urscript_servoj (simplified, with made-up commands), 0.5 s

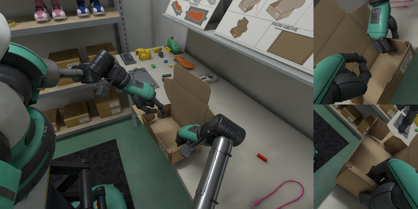R joints 63 35 -49 88 91 -87 -58, 505 -95 882, -1 -2 -100, -16 99 -2, 6, tips 15 43 122, 21 64 124, 4 64 123, -12 63 120, -27 63 109. L joints 62 37 -50 136 42 -99 49, 420 48 977, 7 2 -100, -92 38 -6, 0, tips 33 -79 94, 29 -110 121, 5 -40 64, -10 -37 59, -22 -37 55. Torso joints 220. Base. Camera 305 -367 1371, 27 72 -64, 92 -38 -4
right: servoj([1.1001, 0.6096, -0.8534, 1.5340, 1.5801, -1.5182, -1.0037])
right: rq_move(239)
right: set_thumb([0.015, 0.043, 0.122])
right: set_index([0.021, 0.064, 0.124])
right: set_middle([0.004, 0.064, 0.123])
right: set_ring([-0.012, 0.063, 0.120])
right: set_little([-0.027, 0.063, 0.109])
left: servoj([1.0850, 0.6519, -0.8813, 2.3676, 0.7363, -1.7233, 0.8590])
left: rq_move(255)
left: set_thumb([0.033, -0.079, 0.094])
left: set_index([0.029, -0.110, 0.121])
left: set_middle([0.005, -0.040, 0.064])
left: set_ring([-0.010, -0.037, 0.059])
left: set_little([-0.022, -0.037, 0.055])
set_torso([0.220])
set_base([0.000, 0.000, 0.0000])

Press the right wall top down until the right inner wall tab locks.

right: servoj([1.1002, 0.6098, -0.8526, 1.5356, 1.5808, -1.5176, -1.0025])
right: rq_move(254)
right: set_thumb([0.015, 0.059, 0.115])
right: set_index([0.020, 0.048, 0.119])
right: set_middle([0.004, 0.055, 0.119])
right: set_ring([-0.012, 0.061, 0.119])
left: servoj([1.2048, 0.2957, -1.2005, 2.1482, 0.5075, -1.8271, 0.9193])
left: set_thumb([0.032, -0.078, 0.094])
set_base([0.000, 0.000, 0.0001])
